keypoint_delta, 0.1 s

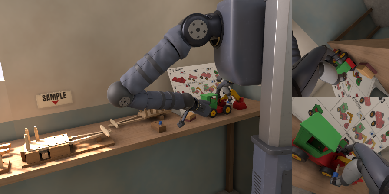R 426 367 1284, 16 98 7, -40 0 92, 73, tips 15 2 124, 23 90 125, 6 90 126, -10 40 66, -22 39 59. L 243 367 1128, 0 25 97, -92 -39 10, 17, tips 15 -24 125, 15 -70 125, 7 -44 74, -10 -40 66, -22 -39 59. Base. Camera 443, -2 24 97, 100 7 0

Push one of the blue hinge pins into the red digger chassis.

R500499502481501541517501458t502541494i499488501m500489499r500500497l501500497 L500500500504502499496498500t500499500i500500500m500500500r500500500l500500499 B500500500
